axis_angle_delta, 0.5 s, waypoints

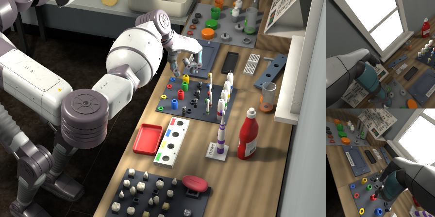R 534 289 105, 0 -1 -100, 63 78 -1, 18, tips 22 31 153, 23 84 155, 8 54 93. L 513 653 318, 0 0 -100, -100 0 0, 119, tips 21 13 152, 30 -130 154, 6 -130 154. Camera 1278 -934 1269, -41 60 -68, 83 55 -2

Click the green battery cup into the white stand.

right position: -1.0 1.4 -4.0; rotation: 0.05 0.03 1.00 5.2; gripper: 1.8; thumb: 0.0 0.0 0.0; index: 0.0 0.0 0.0; middle: 0.0 0.1 0.0
left position: 0.0 0.0 0.0; rotation: -0.69 -0.71 -0.12 0.1
